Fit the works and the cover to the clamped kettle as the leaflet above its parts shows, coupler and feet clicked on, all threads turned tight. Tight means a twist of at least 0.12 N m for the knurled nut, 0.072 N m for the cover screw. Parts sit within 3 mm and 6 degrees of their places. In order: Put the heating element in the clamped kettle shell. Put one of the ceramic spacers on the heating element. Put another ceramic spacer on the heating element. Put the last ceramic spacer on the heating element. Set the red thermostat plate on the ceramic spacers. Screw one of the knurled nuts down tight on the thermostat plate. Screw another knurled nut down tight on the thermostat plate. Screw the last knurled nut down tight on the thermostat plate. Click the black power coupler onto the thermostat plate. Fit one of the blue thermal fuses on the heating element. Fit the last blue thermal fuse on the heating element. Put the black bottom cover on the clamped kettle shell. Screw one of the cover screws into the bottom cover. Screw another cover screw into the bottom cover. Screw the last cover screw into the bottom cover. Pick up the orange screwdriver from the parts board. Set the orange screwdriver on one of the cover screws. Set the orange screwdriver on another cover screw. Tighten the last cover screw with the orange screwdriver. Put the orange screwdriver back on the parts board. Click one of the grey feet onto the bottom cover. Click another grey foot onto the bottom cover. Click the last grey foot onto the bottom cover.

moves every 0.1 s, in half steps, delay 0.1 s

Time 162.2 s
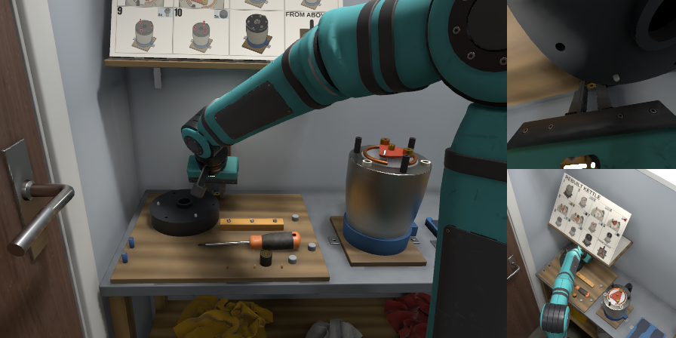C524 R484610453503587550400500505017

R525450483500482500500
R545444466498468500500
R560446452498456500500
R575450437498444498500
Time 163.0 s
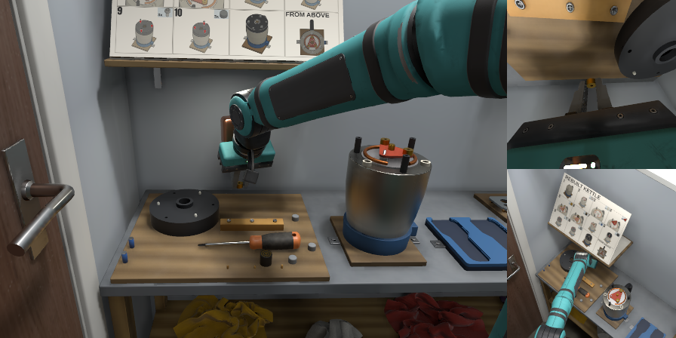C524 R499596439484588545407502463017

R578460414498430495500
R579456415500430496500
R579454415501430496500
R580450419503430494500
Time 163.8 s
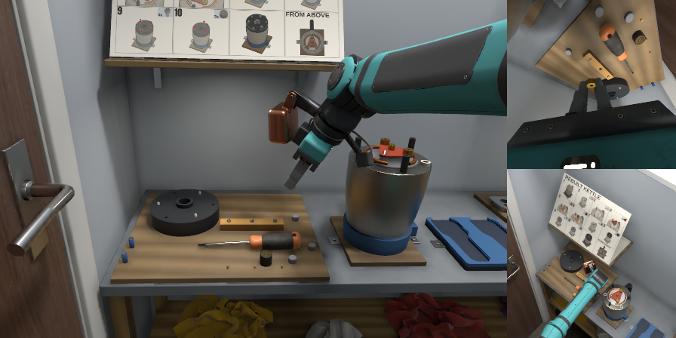C524 R526581413460589523462507408016

R592416479493430498500
R595418484492430500500
R595418487492432503500
R596422487492432504500
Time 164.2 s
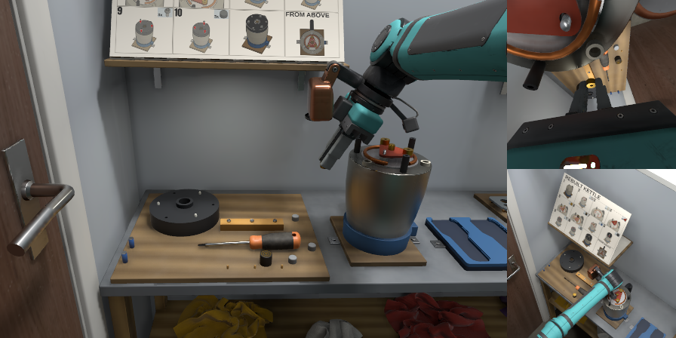C524 R541567409455589504501505400016

R594430490492434503500
R586444491491440502500
R573462493493448502500
R561484494493458501500
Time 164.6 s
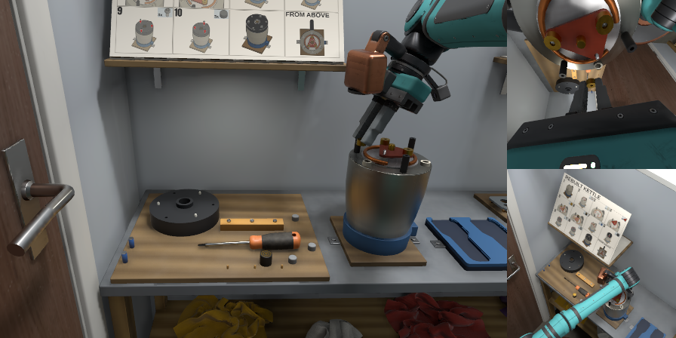C524 R556556407454588484537503407016

R547502494496466500500
R532518497497478498500
R515522498
R505516496498496499500
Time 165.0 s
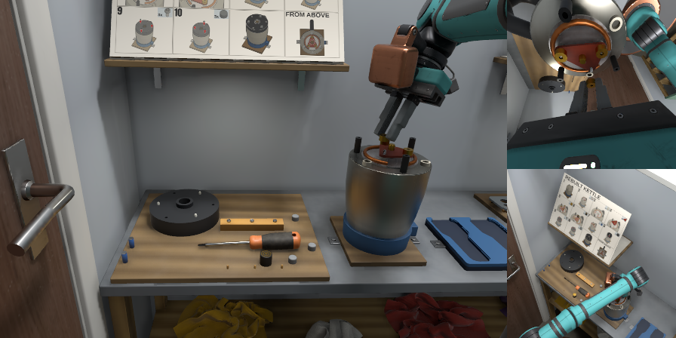C524 R565555406458586472556501417016

R501508498
hold
hold
hold
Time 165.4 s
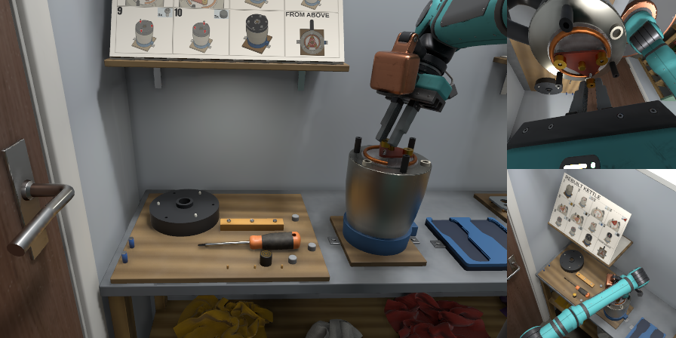C524 R565557406459586471558500418016

hold
R500502497
R499506494
R499508494
R500510497
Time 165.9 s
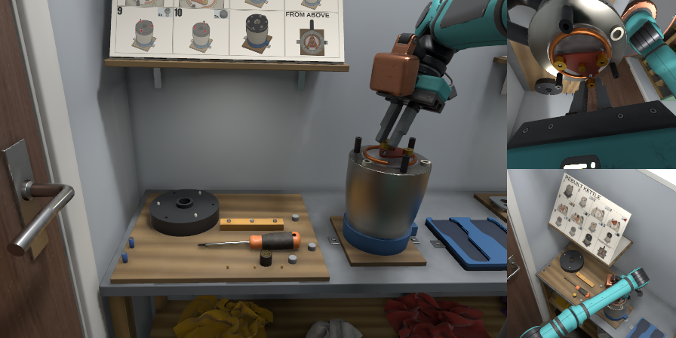C524 R565558406459586471558500418016

R500510497
R500512500
R500508497
hold
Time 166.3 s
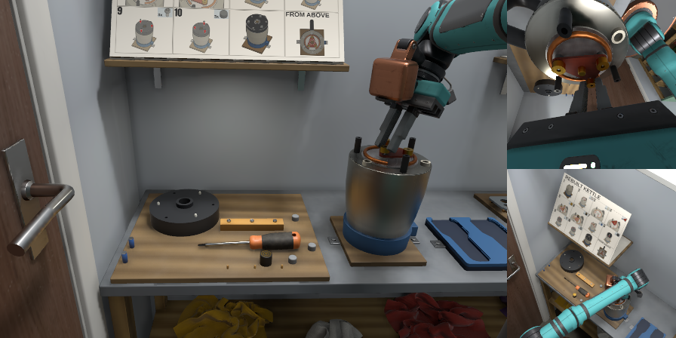C524 R565560406459586471558500418016

hold
R498500499501544498500
R498502499501590498500
R498502499501628498500
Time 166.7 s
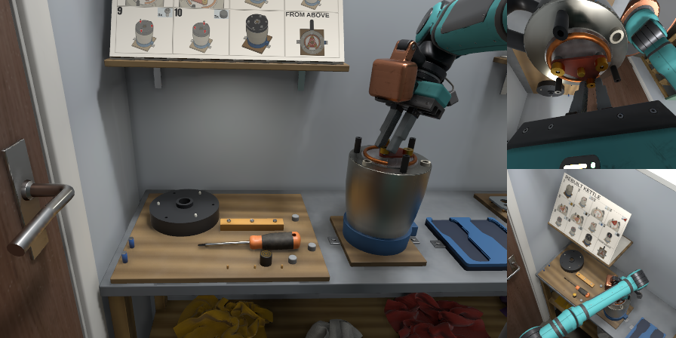C524 R565560406456586475549500413016

R500500500500640500500
R500500500500642500500
R500500500498640500500
R500500500498632500500
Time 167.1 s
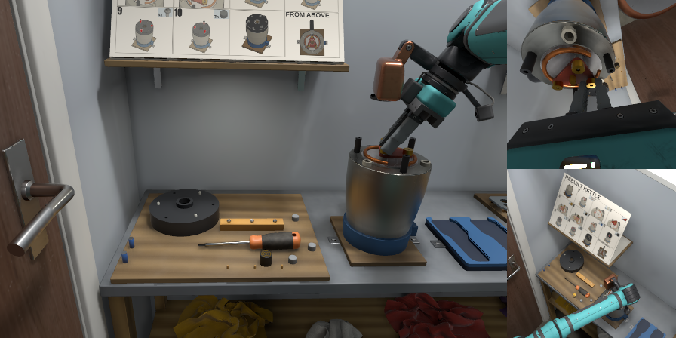C524 R565560406452587514472501404016

R500500500498624501500
R502500499499612503500
R501500499501602501500
R500500497500594503500
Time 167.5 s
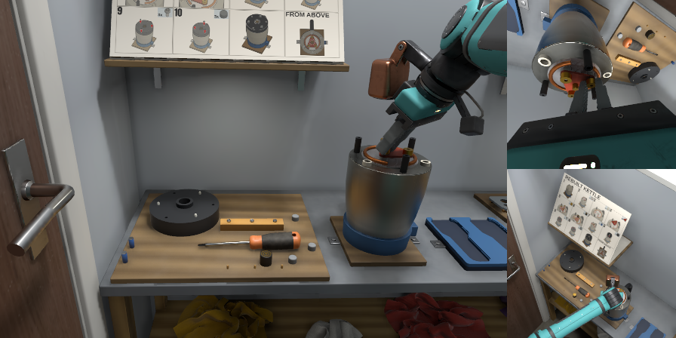C524 R565560407473587542417501445016

R499500497501590503500
R501500498499588502500
R500500498500586502500
R500500498500586502500
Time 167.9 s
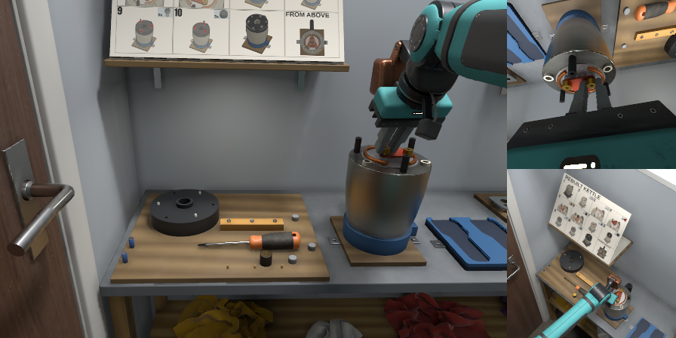C524 R566560407498587550400501494016

R500500498500586502500
R500500498500588502500
R500500498500592502500
R499500498501600502500
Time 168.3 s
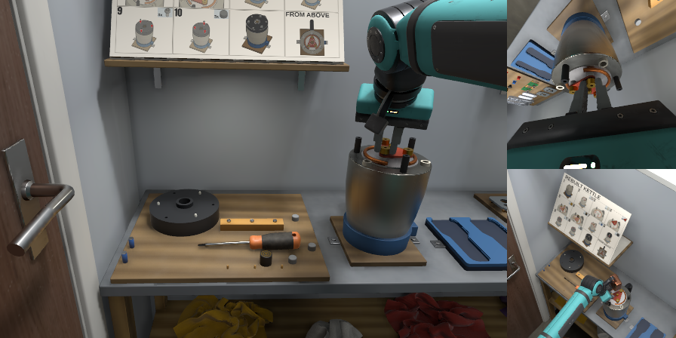C524 R566560407522587545409501542016

R501500497501608502500
R500500497501618502500
R500500497501628501500
R499500497503618499500
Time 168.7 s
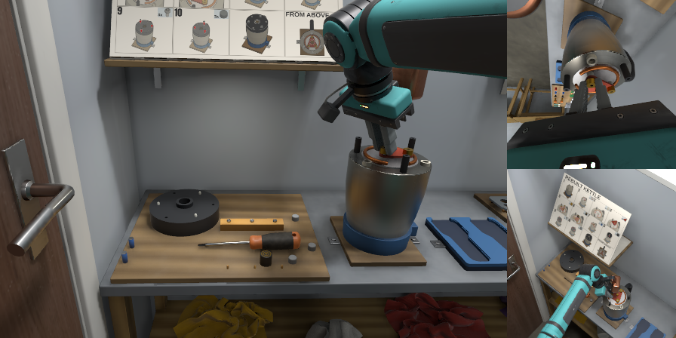C524 R566560406544587524451501587016

R499500497503590499500
R499500498502554499510
R498500498502526500507
hold
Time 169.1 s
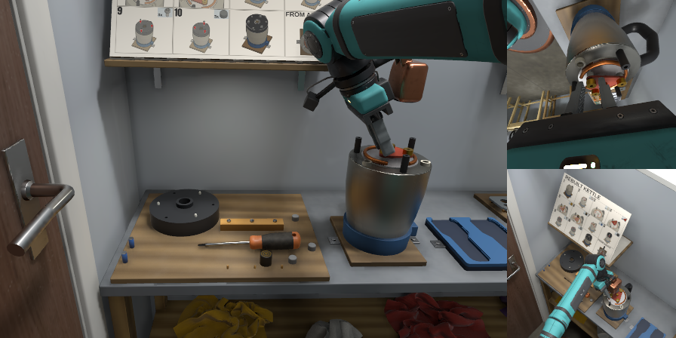C524 R566560406550586500499500600024

hold
R500500498498480510500
R498500498494446526500
R498500498492410536500
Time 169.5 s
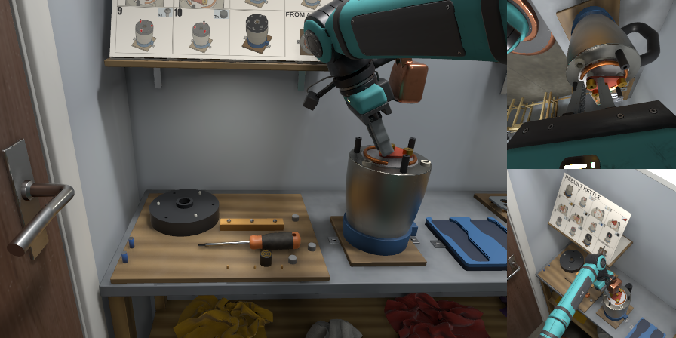C524 R566561406548588501496501600023

R498498498493388530500
R498498498496376516500
R499498497500376504500
R499498497502380501500
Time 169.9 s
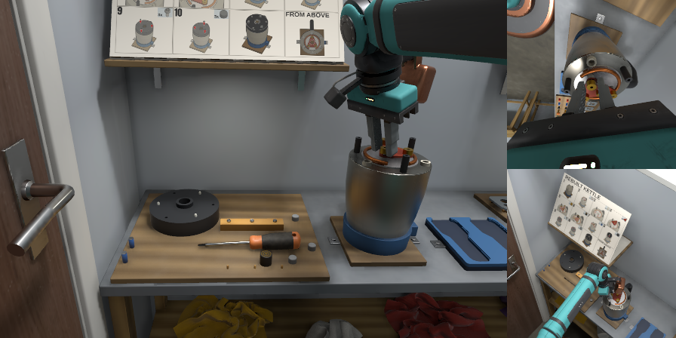C524 R566561406527594520439501579023

R501498499503386500500
R500498500503392500500
R499496498502394499500
R499498498502396499500
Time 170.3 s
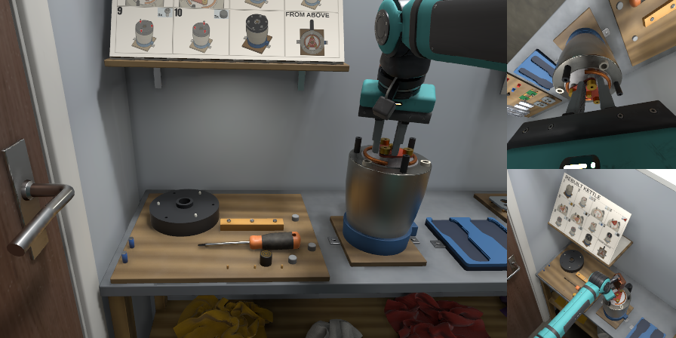C524 R566561406508594533403500525023

R500498498502394500500
R500498500500394500500
R500498500500392500500
R500498500500388500500
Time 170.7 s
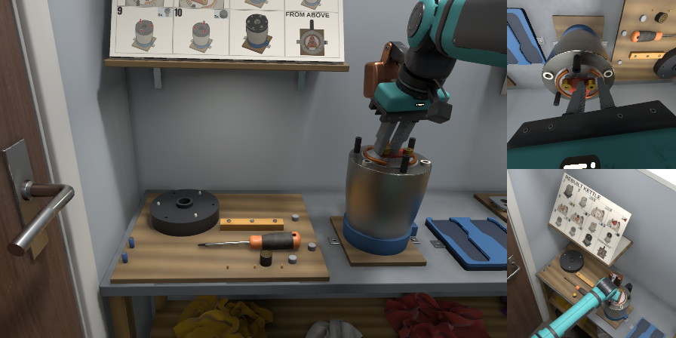C524 R566561406488594532406500465023

R498498499500384500500
R498498499500378500500
R499498499500374500500
R500500500498370501500
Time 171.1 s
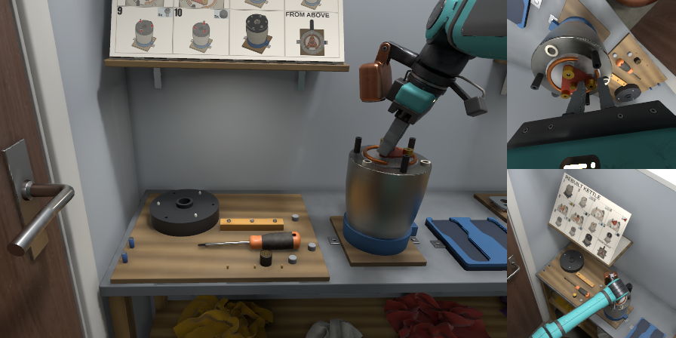C524 R565561406471594518448501414023

R501498497498368501500
R499500498498368501500
R500498498498368500500
R498498498498368500500
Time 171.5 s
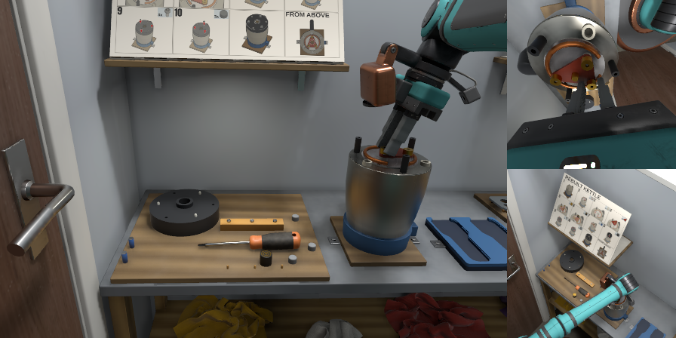C524 R566561406467594494521501402023

R499498497498368499500
R499498497498388499500
R500498497500428500500
hold
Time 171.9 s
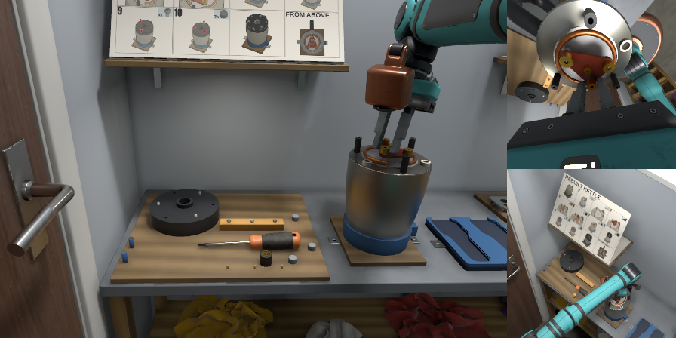C524 R565561406479594473580500439023

hold
hold
hold
R499498498500500500486
hold
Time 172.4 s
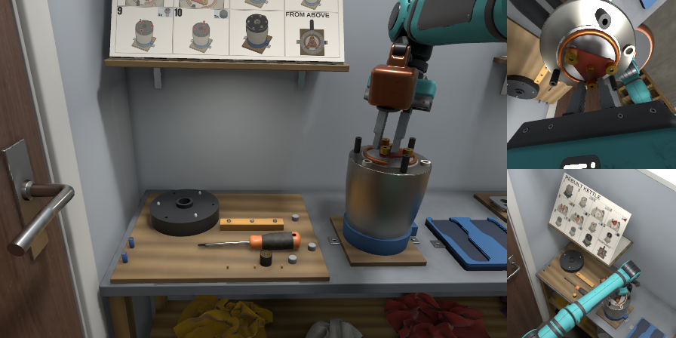C524 R565561406481594471584500446023

R499498498
hold
R499498498500520500500
R499498498500564500500
R499498498500606500500
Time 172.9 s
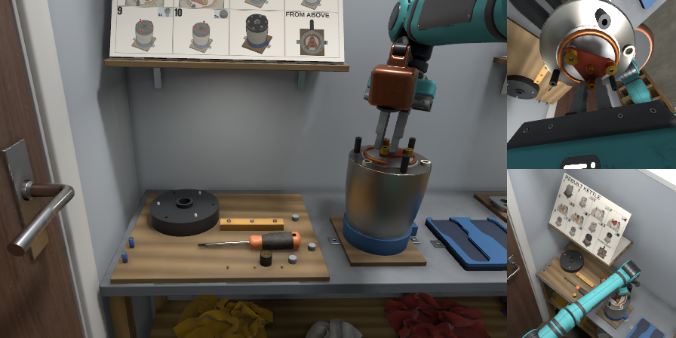C524 R566561406481594472583500445016

R499498498500632500500
R499498499500638500500
R499498497500640500500
R499498497500640500500
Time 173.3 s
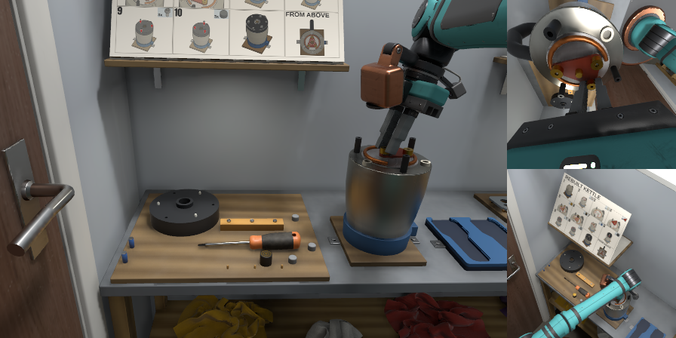C524 R566561406468594489532500405016

R498498498500638500500
R498498498500634500500
R499498498500628500500
R499498498501622502500
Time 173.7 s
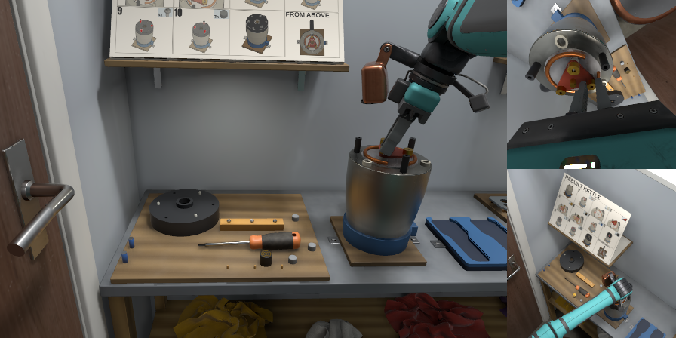C524 R566561406470594516454501411016

R499498498500616503500
R499498499500610503500
R498498499499606502500
R499498497500604500500
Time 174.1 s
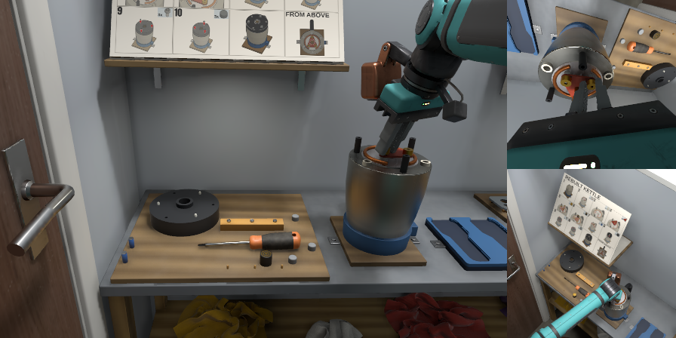C524 R566561406487594531408500460016

R499498498500604500500
R498498498502604500500
R498498498500606500500
R500498498500608500500
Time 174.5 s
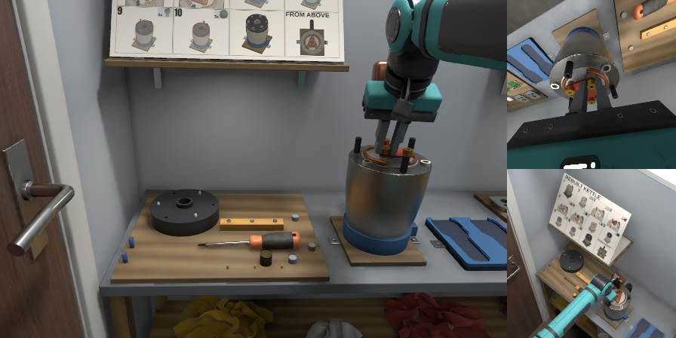C524 R566561406507594533402500520016

R499498498500612500500
R499498498500616500500
R499498498500624500500
R499498499500632500500
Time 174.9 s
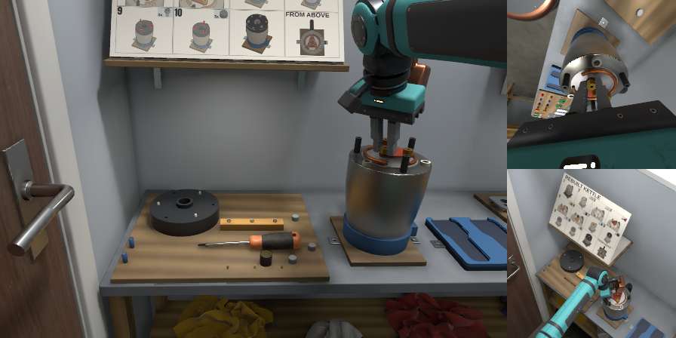C524 R566561406525594522433500574016

R498498499501616498500
R499498497501586498510
R498498498500550498507
hold
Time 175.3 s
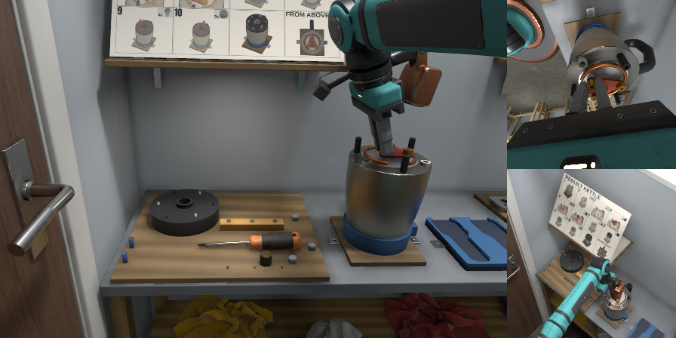C524 R566561406534594502494500600017

R500498500500508500500
hold
R502498498500472502500
R500498498500430502500
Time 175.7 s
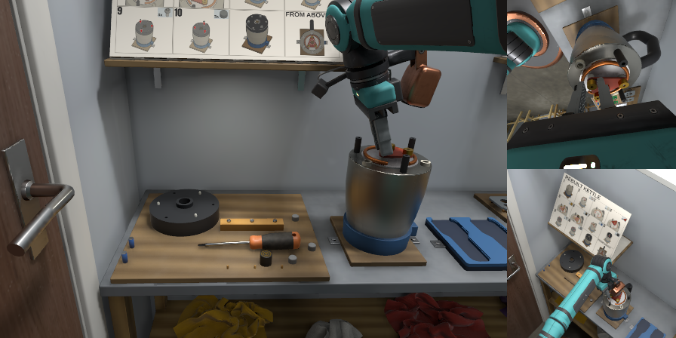C524 R565561406535594498504500600023

R500498498500392500500
R500498498502372500500
R501498498502370501500
R501498498502374501500
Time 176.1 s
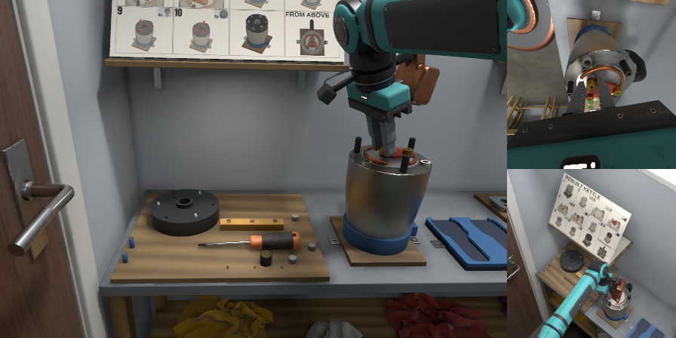C524 R565561406531594514457501590023

R500498497503382500500
R499498499501386499500
R499498498502392499500
R499498498502392499500
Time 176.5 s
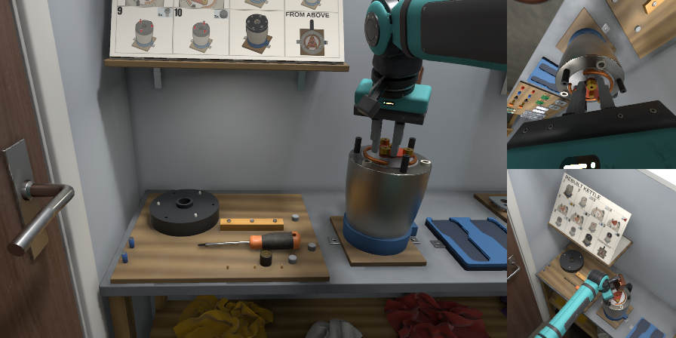C524 R566561406514594531409500541023

R499498498501394502500
R500498498500394502500
R500498500500394500500
R500498500502392500500
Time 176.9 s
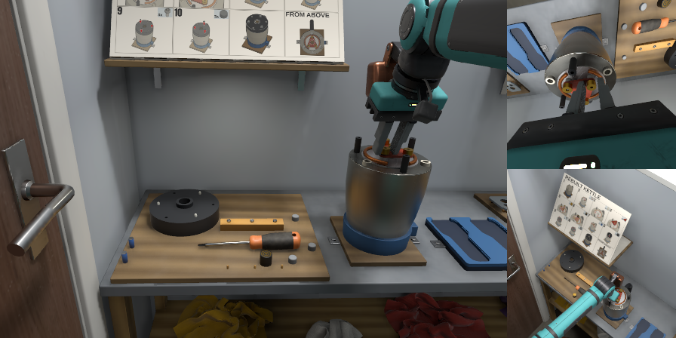C524 R565561406493594533402500481023

R500498500502388501500
R500498500500382500500
R500498500500376500500
R499498499500370500500
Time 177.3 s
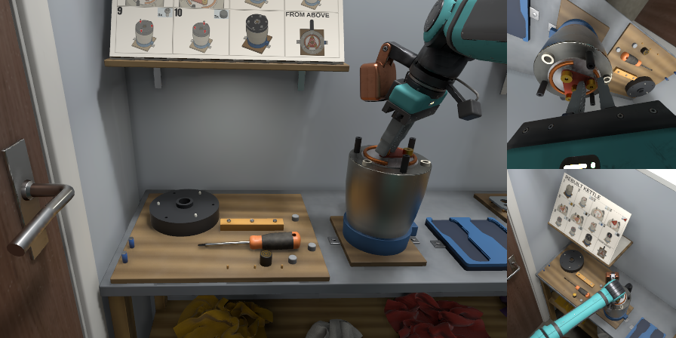C524 R565561406475594523432500426023

R499498498500366500500
R499500498498364501500
R500500498498362500500
R500500498498362500500
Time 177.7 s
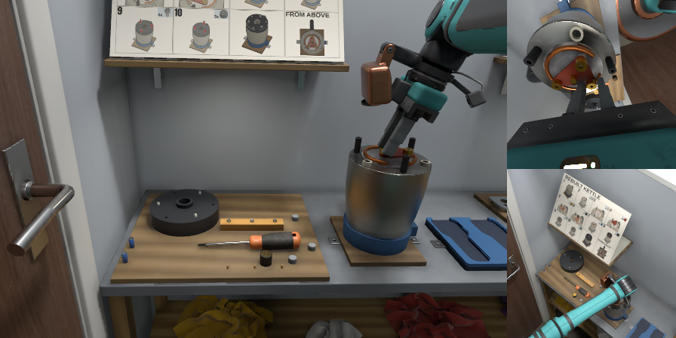C524 R565561406466594500501501400023

R498498498498366500500
R499498497498386499500
R499498497498414499500
R500498497500450500500
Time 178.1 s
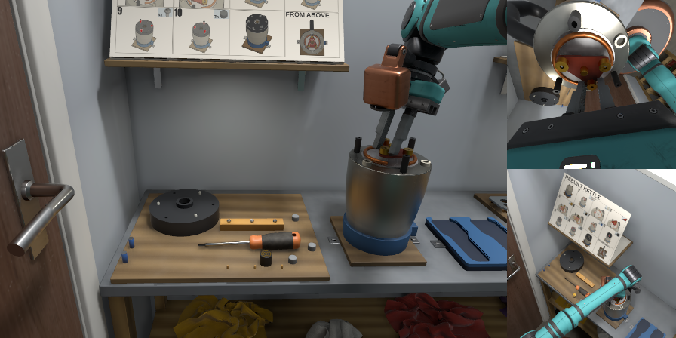C524 R565561406475594476570500429023

R500496497500476500500
hold
hold
hold
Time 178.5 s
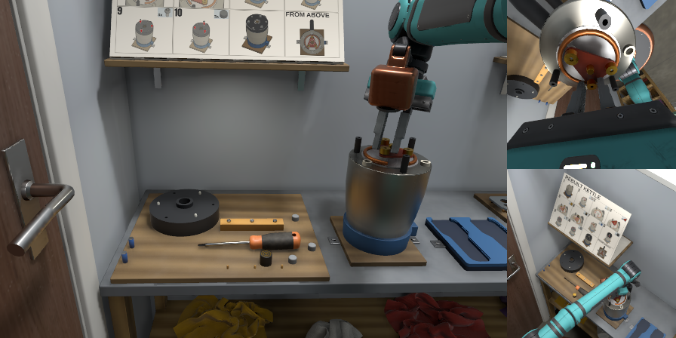C524 R565561406481594471584500446023

R501500497500502500485
hold
hold
R499498498
